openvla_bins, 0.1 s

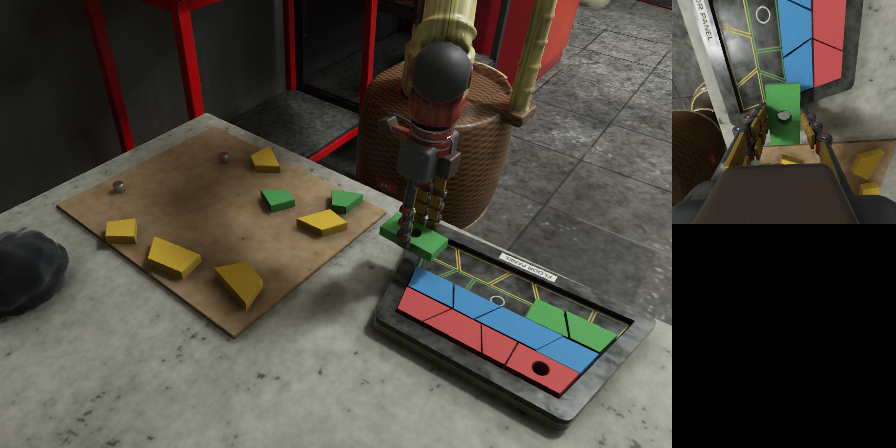R 134 7 937, -3 77 64, -64 47 -60, 51. Base. Camera 709, 2 -77 -64

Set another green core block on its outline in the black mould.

145 135 122 127 126 127 83 128 128 128
